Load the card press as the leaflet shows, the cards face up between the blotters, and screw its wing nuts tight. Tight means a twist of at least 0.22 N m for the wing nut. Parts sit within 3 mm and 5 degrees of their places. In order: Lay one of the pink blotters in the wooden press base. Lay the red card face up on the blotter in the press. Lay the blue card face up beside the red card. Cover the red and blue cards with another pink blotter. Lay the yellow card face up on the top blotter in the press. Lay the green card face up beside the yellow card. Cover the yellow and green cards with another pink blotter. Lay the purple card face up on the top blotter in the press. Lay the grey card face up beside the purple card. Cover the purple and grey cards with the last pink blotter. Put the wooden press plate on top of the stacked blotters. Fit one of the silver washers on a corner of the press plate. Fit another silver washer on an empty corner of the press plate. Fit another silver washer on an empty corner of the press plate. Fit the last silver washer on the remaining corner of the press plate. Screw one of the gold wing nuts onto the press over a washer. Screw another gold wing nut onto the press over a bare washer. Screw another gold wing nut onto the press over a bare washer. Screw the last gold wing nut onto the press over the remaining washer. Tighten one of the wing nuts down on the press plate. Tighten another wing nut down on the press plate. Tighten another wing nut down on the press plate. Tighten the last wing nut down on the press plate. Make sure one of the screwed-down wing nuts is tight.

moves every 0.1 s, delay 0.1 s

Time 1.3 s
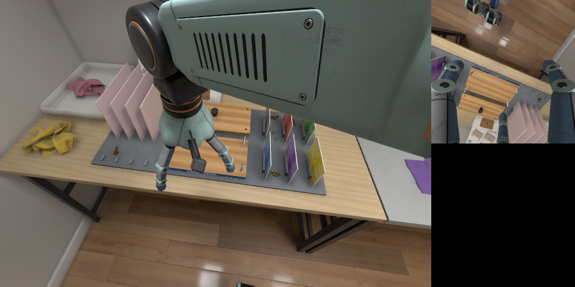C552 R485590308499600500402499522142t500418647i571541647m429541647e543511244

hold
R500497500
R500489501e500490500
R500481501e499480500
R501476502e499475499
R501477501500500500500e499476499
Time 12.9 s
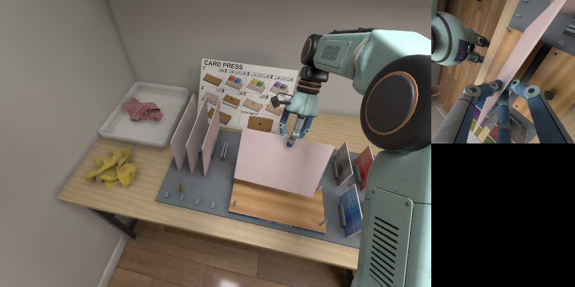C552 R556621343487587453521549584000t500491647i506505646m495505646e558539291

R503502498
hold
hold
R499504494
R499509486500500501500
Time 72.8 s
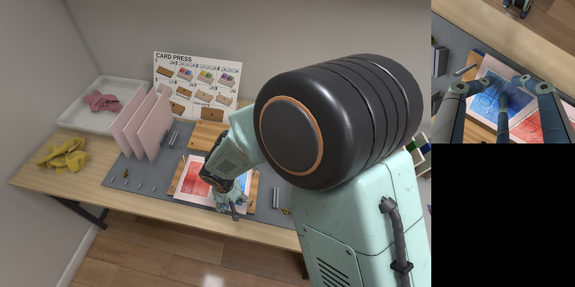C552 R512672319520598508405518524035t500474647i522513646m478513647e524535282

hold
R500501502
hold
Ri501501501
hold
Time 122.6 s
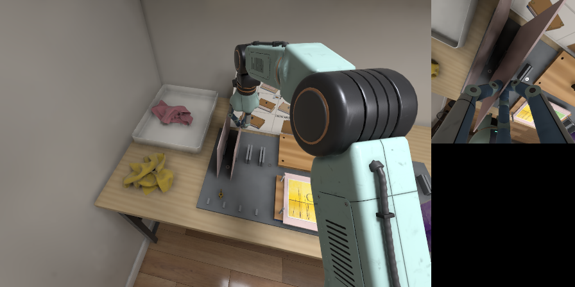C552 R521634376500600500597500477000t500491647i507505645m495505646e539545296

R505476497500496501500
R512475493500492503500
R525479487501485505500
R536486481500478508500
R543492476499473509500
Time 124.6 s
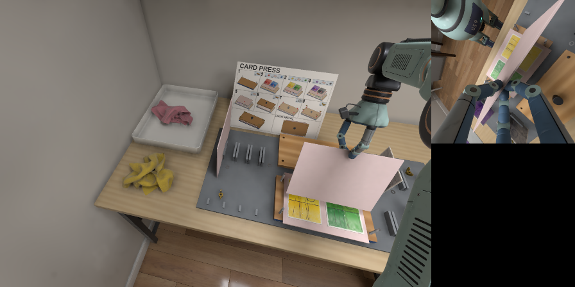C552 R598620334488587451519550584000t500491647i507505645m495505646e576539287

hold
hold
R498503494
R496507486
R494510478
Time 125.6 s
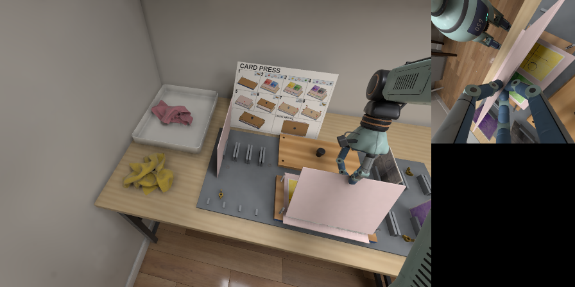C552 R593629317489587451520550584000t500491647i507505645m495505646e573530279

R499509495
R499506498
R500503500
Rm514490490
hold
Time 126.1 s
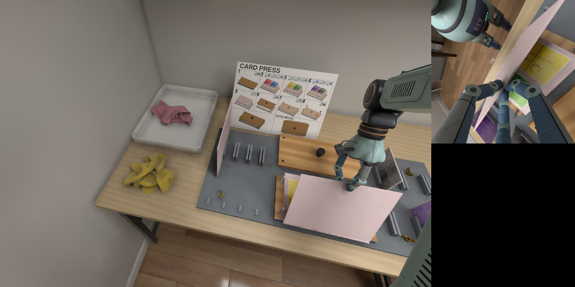C552 R593632315489587451520550584000t500491647i507505645m495505646e573530279

hold
Rt500507496i493495495m507495495
Rt500499500i499500500m501500500
Rt500498500i502501500m498501500
Rt500496500i504502500m496502500
Rt500490499i509505500m490505500
Rt500478499i519510501m479511500
Rm480509501
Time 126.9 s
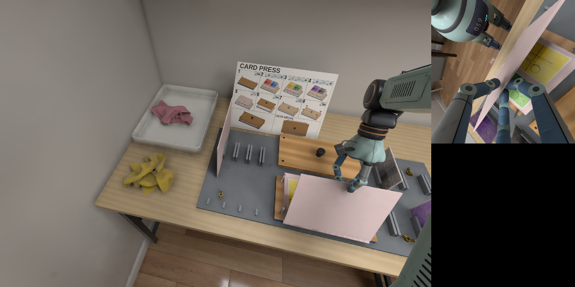C552 R593632315489587451520550584015t500483647i513509646m489509646e573530279

Rt500488500i512506501
Rt500497500i506503500
hold
R500502505
R502506513
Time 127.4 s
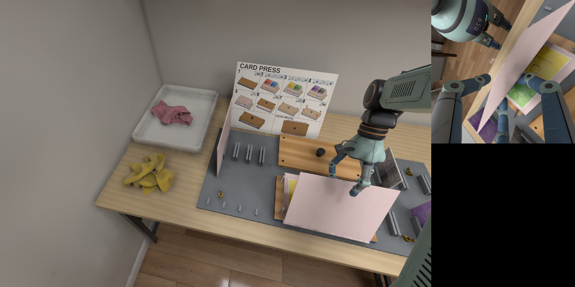C552 R593633316489587451520550584050t500467646i528517647m472517647e573531280

R504512522
R506519529
R507524530
R507528529
R506531525
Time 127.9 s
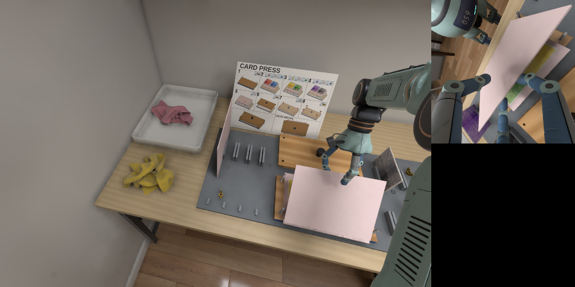C552 R596642329489586451520550584050t500467646i529517647m471517647e576541289

R505534522
R504534519
R504533516m500500499
R503531512
R502527508
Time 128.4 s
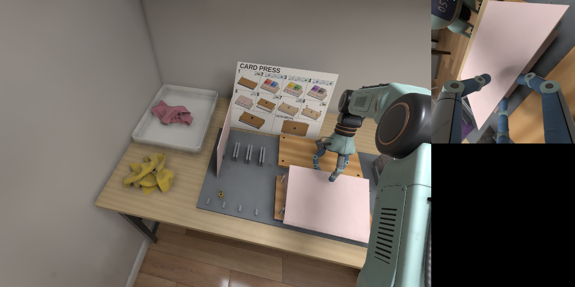C552 R598661340489586451520551584050t500467646i529517647m471517646e580562301

R501522505m500499500
R501517503
R500512502
R500505501
hold
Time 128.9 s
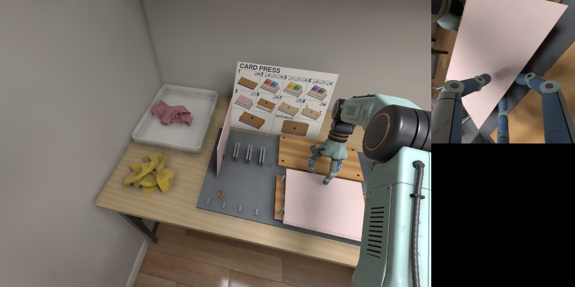C552 R599669342489587451520550584050t500467646i529517647m471517646e581568304

hold
R502500506506500499500
R503501511511500498500
R502501509510500498500
R501502505506500499500
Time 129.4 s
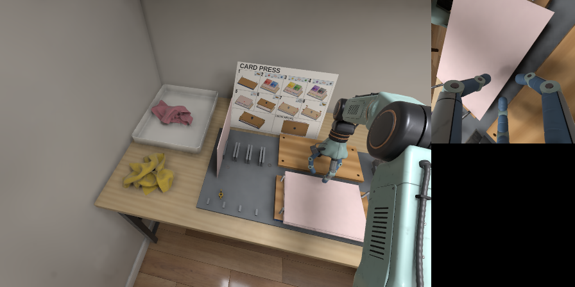C552 R599669345491591460521541589050t500467646i529517647m471516646e581565303

R501502502
R501502501501500500500
R500501500
hold
hold
hold
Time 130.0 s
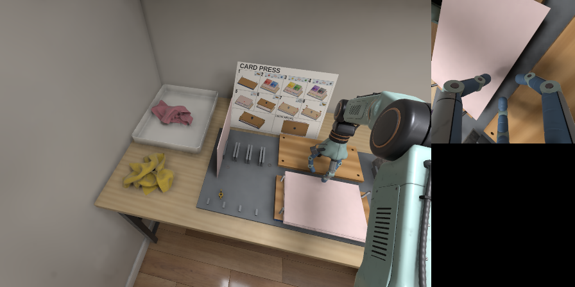C552 R600670346491593463521538590050t500467646i529517647m471516646e580563302

R499500498
R498500495501500499500
R498500493
R498500492500500500500
R498500493
R498500494
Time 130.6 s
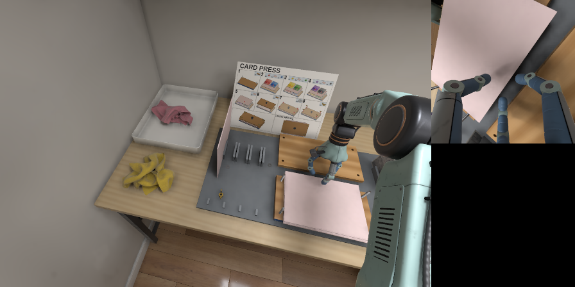C552 R599670343492593464521537591050t500467646i529517647m471516646e580560301

hold
R499500499
hold
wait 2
R500500499
hold
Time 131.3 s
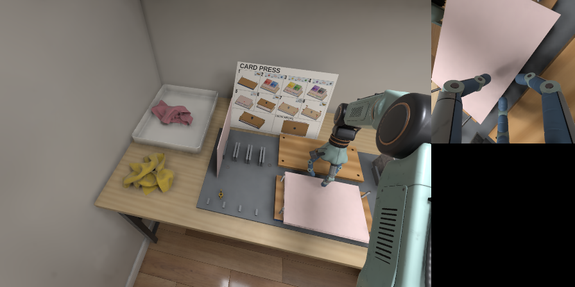C552 R598670342492593464521537591050t500467646i529517647m471516646e580559300

R500500499
hold
Rm500501500
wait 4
R500500499m500499500
hold
hold
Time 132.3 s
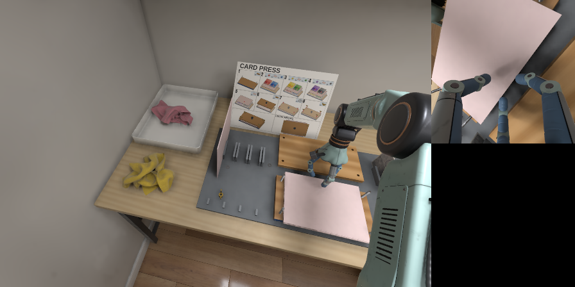C552 R598670341492593464521537591050t500467646i529517647m471517646e580558300

hold
R500497501t500505500i496497500m504498500
R501493501500501500500
R507486499501504500500t500505500i496497500m504498500
R515481494502509499500t500504500i496498500m504498500
R527479484504518498500t500502499i497498499m503498499
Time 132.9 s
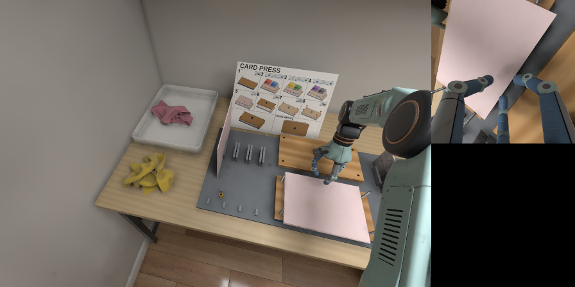C552 R601665340490594466527535589039t500473646i524514647m476514646e581555297

R539478476506527497500t500506498i491495497m508495497
R547480470506532496500t500502499i497499499m502498499
R551482468506534495500t500506499i493496498m507496498
R551485467506535494500t500497502i503502502m497502502
R551487466505535493500t500497502m497502502
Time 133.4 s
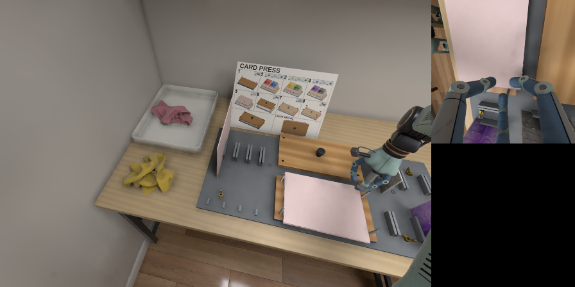C552 R626655325483598486576522561026t500478645i517510645m482510645e593542280

R552488466504535492500
R552488466503536491500t500499500
R551489467502535491500
R552489467501534491500
R549490469500528493500
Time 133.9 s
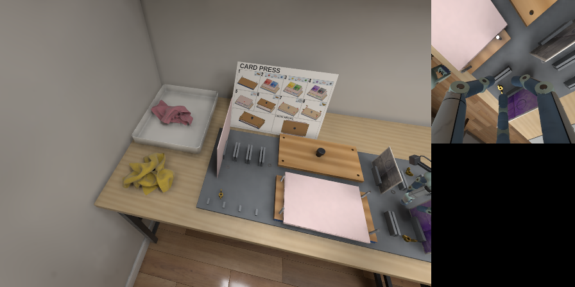C552 R655649308494600500600506501034t500475646i521513647m478513647e601536266

R545491471499522494500
R534493478499513496500
R522495487500506498500
R511498494
R503500498
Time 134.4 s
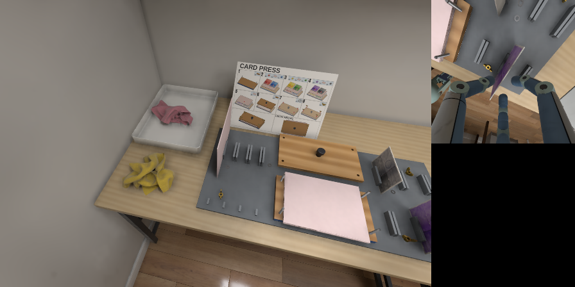C552 R672645298499600501597501477034t500475646i521513647m478513647e607538261

hold
hold
R500506501499500499500t500505500i496497500m504498500
R501514502
R501520502t500505500i496497500m504497500
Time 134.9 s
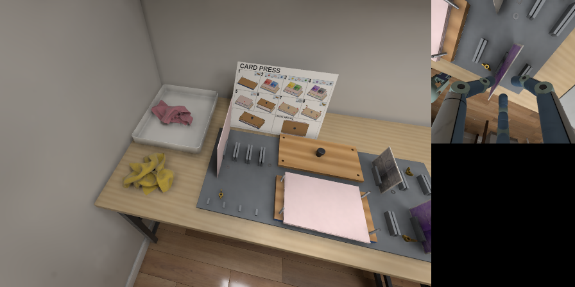C552 R672647298500600500597500478030t500477646i520512647m480512647e607538262

R501522502500499500500t500505500i495497500m504497500
R500519501t500505500i495498500m504497500
R500513501t500505500i495498500m505498500
Rt500505500i495497500m505498500
R499502500t500505500i495497500m505498500
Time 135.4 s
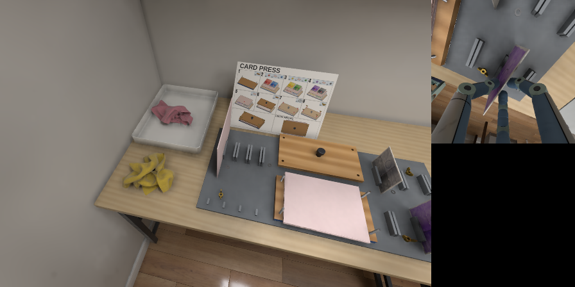C552 R672656298500600500598500478014t500486646i513508647m486508647e611543264

Rt500505500i495497500m505497500
Rt500505500i495497500m505497500
Rt500505500i495497500m505497500
Rt500500499i499499499m505497499
Rt500502499i497497498m502498499
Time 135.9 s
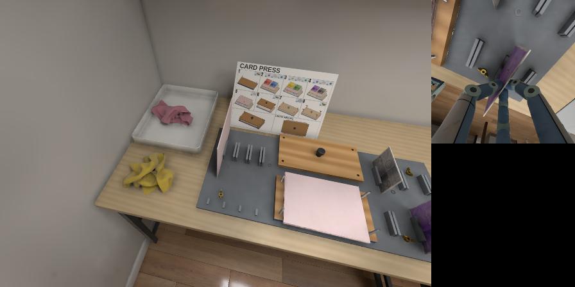C552 R672656298500600500598500478003t500490647i508505648m492505648e611543264

Rt500506497i493495496m505496496
Rt500510496i490493494m508494494
Rt500511495i489492493m510493493
hold
hold
R500497500t500509495
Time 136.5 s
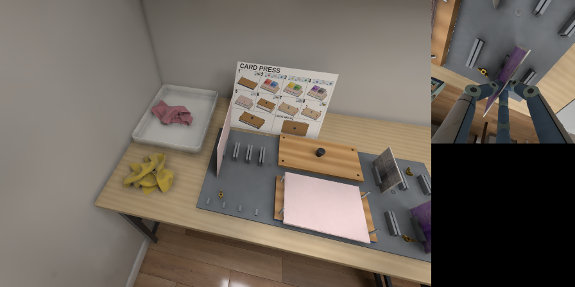C552 R672657298500600500598500478000t500491647i506504647m494505646e611543264

R500494500
R500488500
R498482501
R489476503501500501500
R478474506501500503500
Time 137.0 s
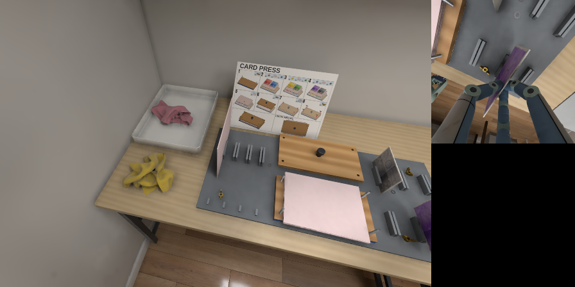C552 R670649299500600500598500478000t500491647i506504647m494505646e607538263

R465476509502500506500
R455478512503500508500m508493494
R450479513503500509500
R446481514503500510500
R445486515503500510500
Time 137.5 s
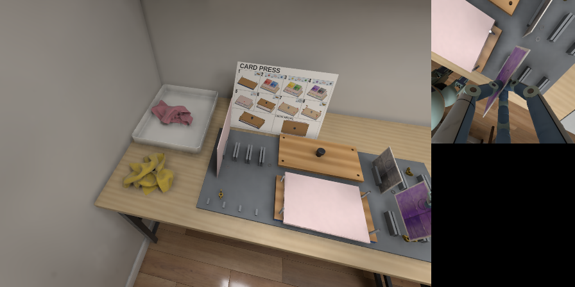C552 R646637305487599505597514479000t500491647i506504647m494504646e594528260

R445493514503500510500i489493493m510493494
R445501514502500510500
R445507515502500510500
R445510515502500511500
R445511515502500511500
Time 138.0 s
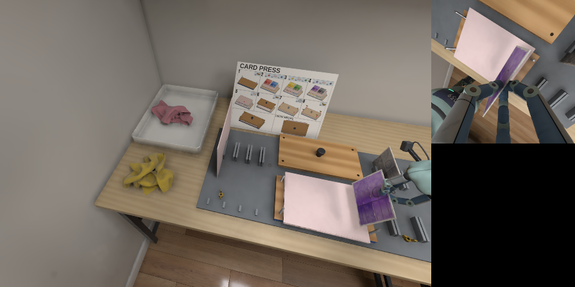C552 R615637313470595509593532480000t500491647i506504647m494504646e584523261

R444512515502500510500
R443513515501500509500
R447512514501500508500
R452511513501500506500
R464508509500500504500
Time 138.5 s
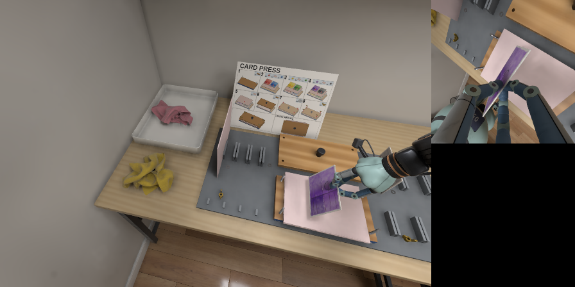C552 R588643319457590510588544480000t500491647i506504647m494504646e579523265

R476505506
R488502503
hold
hold
hold
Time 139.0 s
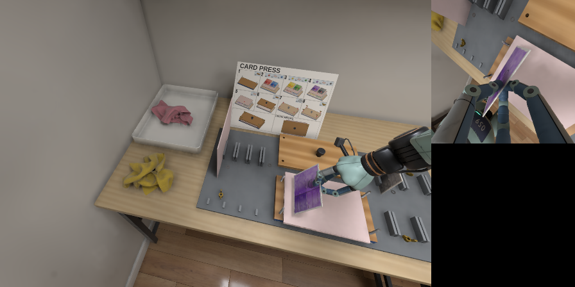C552 R579644322455589510586546480000t500491647i506504647m494504646e576523268

R497505500501500501500
R494509500
R494512500
R495512500501499500500
R497510500
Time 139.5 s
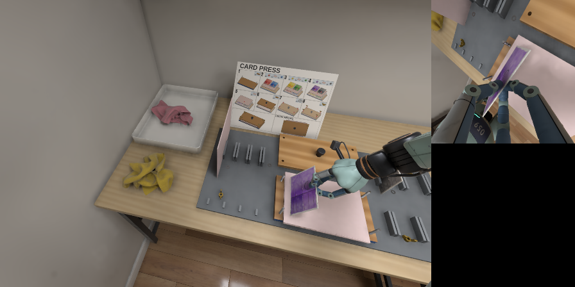C552 R577649322454588511586547481000t500491647i506504647m494504646e577525270

R499506500
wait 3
Rt500505498i495496497m505497497
Rt500501500i499500500m501500500
Rt500498500i502501500m498501500
Rt500496500i504502500m496502500
Rt500490499i510505499m491504499
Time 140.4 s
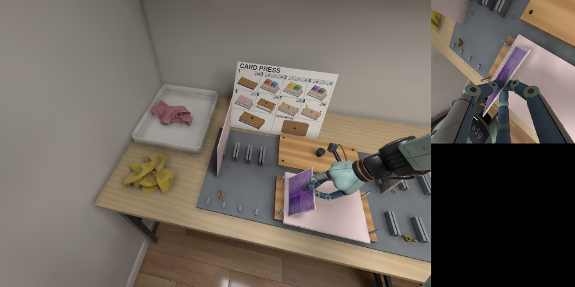C552 R577651322454588511586547482004t500489647i507506647m492506647e577526271

Rt500483499i515508500m487507500
Rt500488499i512506500
Rt500494500m492504501
Ri503501500
hold
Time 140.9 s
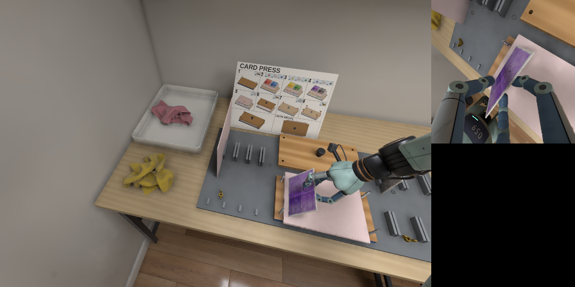C552 R577651322454588511586547482034t500474646i521513647m479512647e577526271

R503501500
R509503498499501500500
R514507497
R516511496
R517515496499500500500
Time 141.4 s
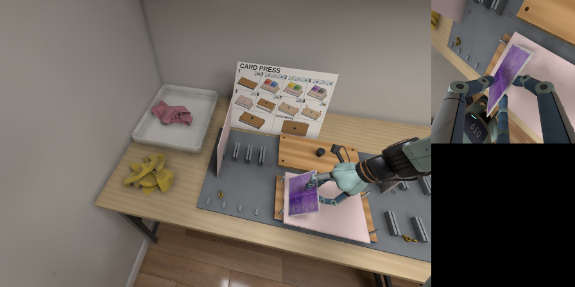C552 R581653321454588511586547481035t500474646i522513647m478513647e581528272

R516518496
R514520497
R511520497
R509518498
R507516498
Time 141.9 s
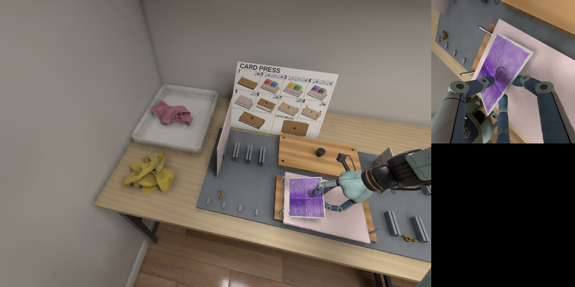C552 R588663319454588510586547480035t500474646i522513647m478513647e588535277

R505513499
R503511499
R502507499
hold
R500500500
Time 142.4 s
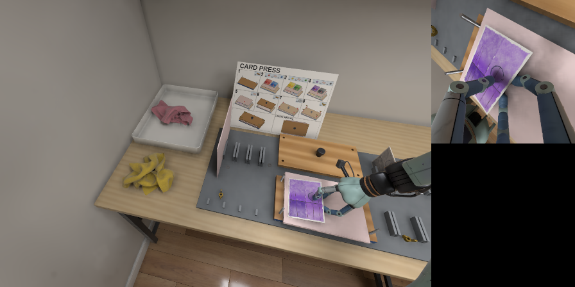C552 R591669318454588510586547480035t500474646i522513647m478513647e591539279

hold
hold
R507496499
R513491497
R512484497
R507480499
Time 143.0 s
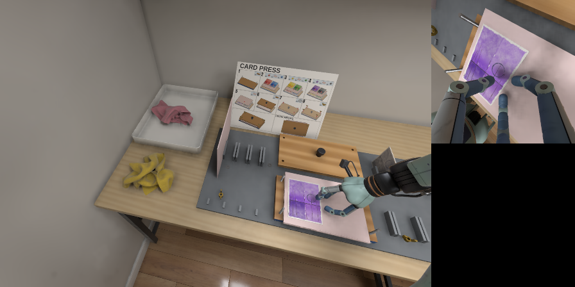C552 R593667318454588510586547480035t500474646i522513647m478513647e591538277

R502487499
R500495500
R500500500500500500500
hold
R502500501
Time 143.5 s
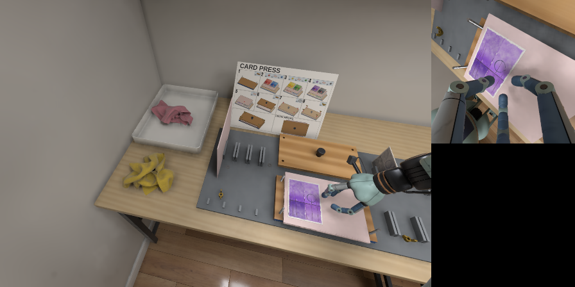C552 R595661317454588510586547480035t500474646i522513647m478513647e590535275

R508498504500500498500
R517495508500500496500
R531492515500500492500
R544490521500500489500
R552487524499499488500
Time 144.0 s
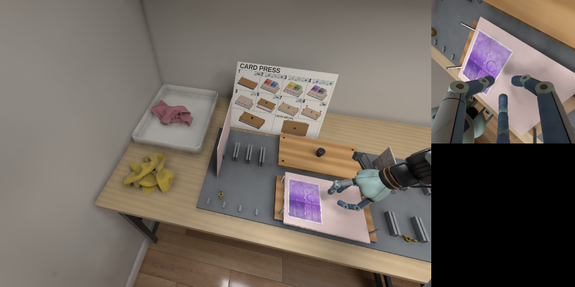C552 R606659323462592510590539480035t500474646i522513647m478513647e592536275

R553487525498499487500
R554487526498500486500
R555487526497500486500
R555487526496500487500
R554487526496500488500
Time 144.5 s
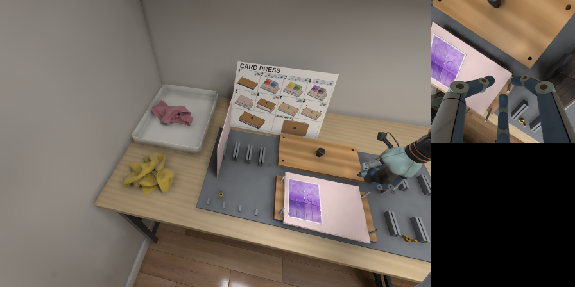C552 R635652336484599506597517480035t500474646i522513647m478513647e597544279

R553487526497500489500
R549489523497500491500
R538491517498500494500
R524495511
R511497506500500498500
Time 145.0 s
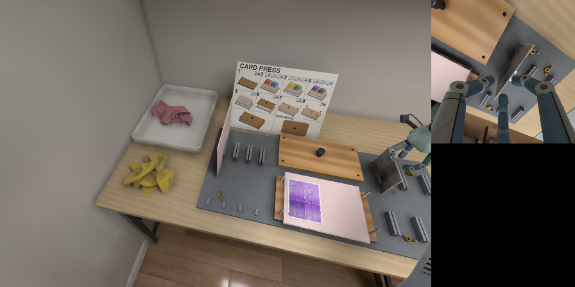C552 R659646347498600500598502480035t500474646i522513647m478513647e604558285

R503500502
hold
hold
R500506501t500505500i496497500m505497500
R500514502
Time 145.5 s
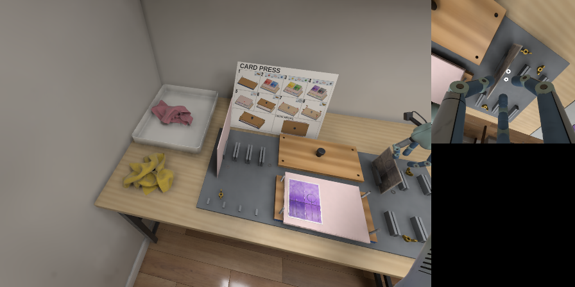C552 R662645349500600500598500480035t500474646i522513647m478513647e606561286

R500520502500501500500t500505500i496497500m505497500
R500522501t500505500i495497500m505497500
R499519500t500505500m505497500
R499513500t500505500i495498500m505497500
R500506500t500505500i495497500m505497500
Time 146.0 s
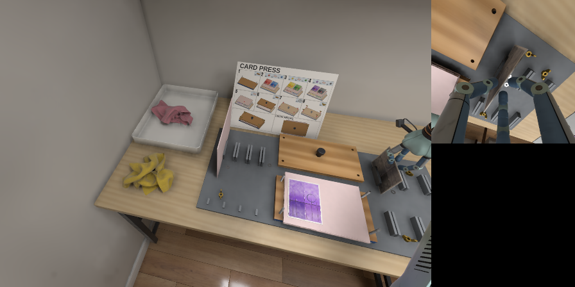C552 R662655349500600500598500479018t500483647i515509647m486508647e607566288

Rt500505500i495497500m505497500
Rt500505500i495497500m505497499
Rt500505500i495497500m506497499
Rt500505500i495497500m505497500
Rt500500499i495497500m500499500
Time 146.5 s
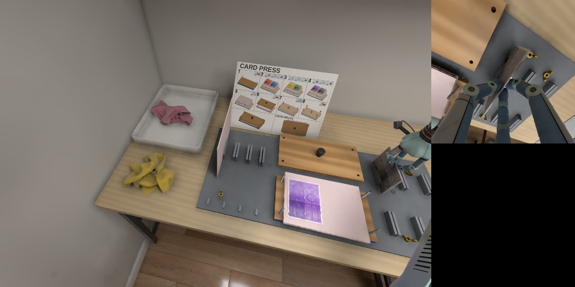C552 R662656349500600500598500479005t500489647i509505647m492505647e607566288

Rt500503498i496497497m503497497
Rt500507496i493495494m507495494
Rt500511494i490493492m511493492
Rt500510495i491494494m510494494
hold
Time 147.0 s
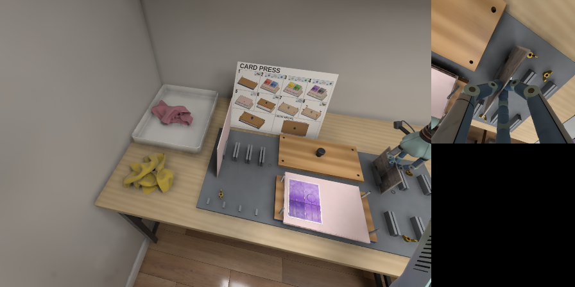C552 R662656349500600500598500479000t500491646i506504646m494504646e607566288

hold
R500497500m509493494
R500493500
R499486500
R497479498500500501500
R489471492501500503500
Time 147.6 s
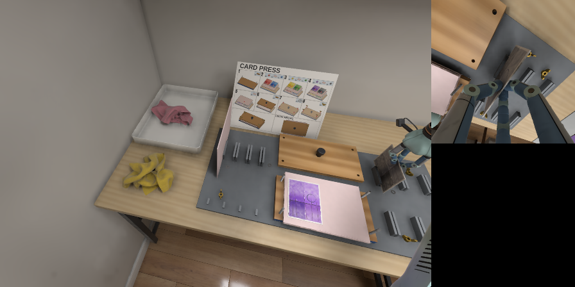C552 R661652349500600501598500479000t500491646i506504646m494504646e606564287

R480467485502500506500i490494494
R469467477503500510500
R460472471503500513500
R456483468503500514500
R454495467503500515500
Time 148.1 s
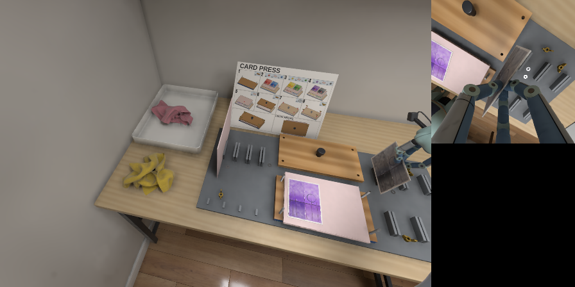C552 R643636336482598506596519479000t500491646i506504646m494504646e598541276

R452506466503500516500
R452514465502500517500
R454517466501500515500
R457517470501500512500
R466513477500500508500
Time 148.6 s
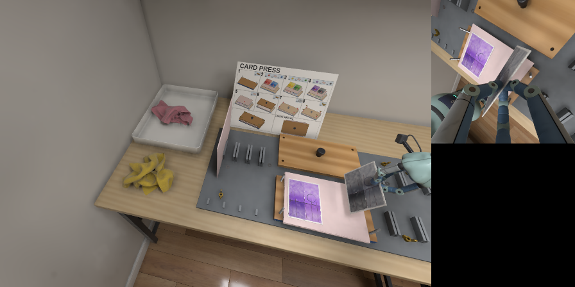C552 R620641320459591510589542480000t500491646i506504646m494504646e594533269

R478509484500500504500
R489505492500500502500
hold
hold
hold
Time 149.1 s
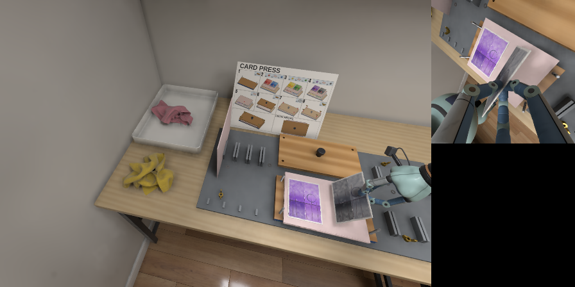C552 R612645314454588511586547481000t500491646i506504646m494504646e592530266

R496504500t500508496m509492494
R492509501500499500500
R492512502500498500500
R494513502
R497510501
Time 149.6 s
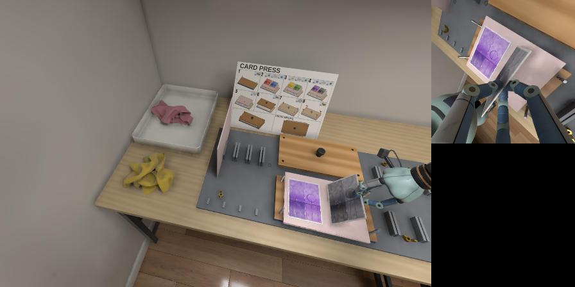C552 R609649315454588509586547482000t500490646i506504646m494504646e593532269

R499506500
R500503499
hold
R500500500
hold
Rt500506497i493495495m507494495
Rt500502499i498498499m502498499
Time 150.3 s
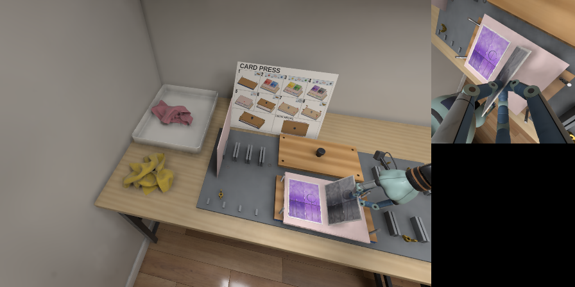C552 R608651315454588510587547482001t500489646i506504646m493504646e593532269

Rt500499500i501501500m499501500
Rt500497500i503502500m497502500
Rt500495500i504503500m496502500
Rt500484499i514507500m486507500
Rt500487500m487507501
Rt500492500
Ri505503500
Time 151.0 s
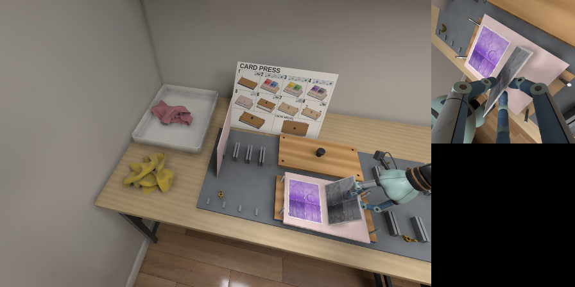C552 R608651315454588510587547482029t500475646i518511646m481511646e593532269

hold
R501500500
R506502498
R511505497500501501500
R515509496
